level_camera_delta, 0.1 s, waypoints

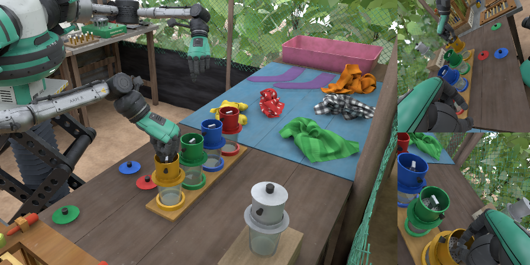R -87 488 710, -1 100 0, 99 1 -13, 0, tips 14 37 124, 16 55 126, 7 45 63, -10 42 56, -22 42 51. L -20 428 1125, 0 100 0, 7 0 100, 5, tips 15 -32 124, 15 -61 125, 6 -44 74, -10 -40 66, -21 -39 60. Base. Camera 649, -1 51 86, 100 1 0

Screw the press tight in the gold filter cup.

R501502500499530500500t502512496i502488496m500500500r501499501l501499501 L501500500500501500501t500500500i500499500m500500500r500500500l500500500 B501500500
